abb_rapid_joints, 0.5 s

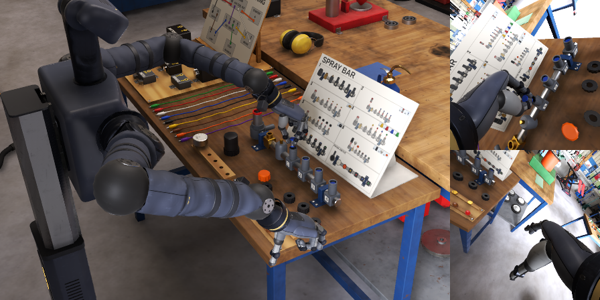R joints 43 124 -68 130 84 -24 20, 335 -470 1022, 0 0 -100, 100 1 0, 96, tips 15 -12 123, 24 105 124, 6 106 125, -10 40 66, -22 39 59. L joints 84 21 -94 87 58 -55 46, 615 -11 977, 2 0 -100, -87 49 -2, 4, tips 14 -34 124, 24 -51 126, 6 -55 125, -10 -42 60, -22 -40 54. Torso joints 742. Base. Camera -232 -1348 1985, 35 76 -55, 89 -45 -5
T_ROB_R: MoveAbsJ [42.6,123.8,-68.1,130.1,83.6,-23.5,19.9], vmax, fine, tool0;
T_ROB_R: g_MoveTo 96.0;
T_ROB_R: Set_thumb [15.1,-12.3,123.0];
T_ROB_R: Set_index [23.8,105.4,124.3];
T_ROB_R: Set_middle [6.2,106.3,125.3];
T_ROB_R: Set_ring [-9.8,39.9,66.0];
T_ROB_R: Set_little [-21.6,38.6,59.3];
T_ROB_L: MoveAbsJ [83.6,21.4,-93.5,86.5,57.5,-54.6,45.8], vmax, fine, tool0;
T_ROB_L: g_MoveTo 4.0;
T_ROB_L: Set_thumb [14.4,-33.7,124.1];
T_ROB_L: Set_index [24.0,-50.8,125.7];
T_ROB_L: Set_middle [5.8,-54.7,125.0];
T_ROB_L: Set_ring [-10.4,-41.7,60.0];
T_ROB_L: Set_little [-21.9,-40.5,54.2];
Set_torso [741.7];
Set_base [0.0,0.0,0.0];

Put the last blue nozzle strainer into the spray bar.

T_ROB_R: MoveAbsJ [42.6,123.7,-68.1,130.0,83.7,-23.5,19.8], vmax, fine, tool0;
T_ROB_R: Set_thumb [14.9,-12.0,123.1];
T_ROB_R: Set_index [23.1,105.6,124.3];
T_ROB_R: Set_middle [5.9,106.3,125.3];
T_ROB_R: Set_ring [-9.8,40.0,66.0];
T_ROB_R: Set_little [-21.5,38.6,59.2];
T_ROB_L: MoveAbsJ [82.0,20.8,-93.7,84.9,57.0,-53.2,45.4], vmax, fine, tool0;
T_ROB_L: g_MoveTo 3.2;
T_ROB_L: Set_thumb [14.3,-32.5,124.1];
T_ROB_L: Set_index [23.8,-51.6,125.6];
T_ROB_L: Set_middle [5.8,-55.7,125.0];
T_ROB_L: Set_ring [-10.6,-41.8,60.2];
T_ROB_L: Set_little [-21.3,-40.5,55.0];
Set_base [-0.2,0.0,0.0];
